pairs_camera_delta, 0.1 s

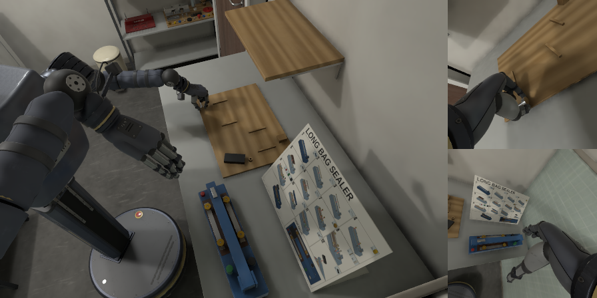R -152 22 614, 8 59 80, 95 20 -24, 96, tips 15 -12 123, 21 106 124, 4 106 125, -13 107 122, -28 104 102. L -102 -200 1289, 8 59 80, -95 28 -11, 6, tips 15 -30 124, 16 -59 126, 6 -44 68, -9 -40 60, -21 -40 54. Camera 931, -8 -59 -80

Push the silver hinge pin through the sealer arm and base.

L: position x=+0 y=-1 z=-3 grip=-6 thumb thumb_x=+1 thumb_y=-17 thumb_z=-5 index index_x=+3 index_y=+17 index_z=-6 middle middle_x=+0 middle_y=+0 middle_z=-3 ring ring_x=+0 ring_y=-1 ring_z=-3 little little_x=+0 little_y=-1 little_z=-2
